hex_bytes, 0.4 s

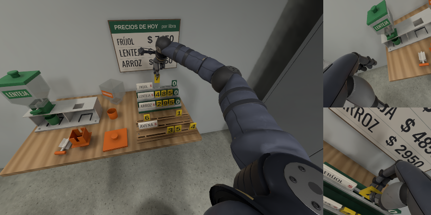R -28 333 695, -1 100 2, -20 -2 98, 3, tips 15 38 124, 24 56 125, 6 56 126, -10 43 56, -22 42 51. L -533 201 119, 0 100 0, 51 0 -86, 96, tips 15 12 123, 21 -106 124, 4 -106 125, -13 -107 122, -28 -104 102. Base. Head -31 41. Camera 1347, 0 65 76, 100 0 0

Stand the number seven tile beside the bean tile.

8488799988037FA7F9FFF800800800800800800800800800800800800800800800800800800800800800000800800800800800800800800800800800800800800800800800800800800
